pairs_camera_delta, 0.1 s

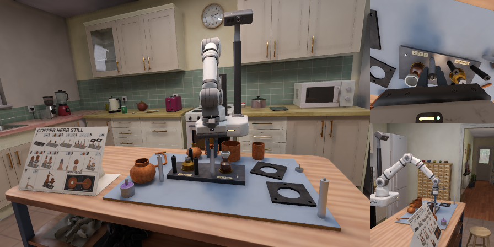R 107 122 750, 7 98 21, -100 7 1, 18. Base. Camera 402, -7 -98 -20

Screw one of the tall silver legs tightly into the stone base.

position x=+0 y=+0 z=+0 rotation rx=-0.8 ry=-11.4 rz=-2.4 grip=+15
